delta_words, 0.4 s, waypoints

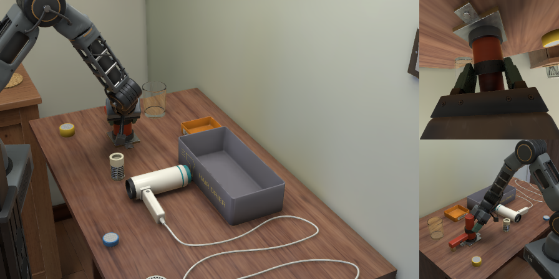R -241 838 1516, -16 75 64, -97 -1 -23, 56. Base. Camera 919, 1 51 86, 100 -3 0

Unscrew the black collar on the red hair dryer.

R right 7 away 7 tipaway 1 ccw 41 close 11 B500500500
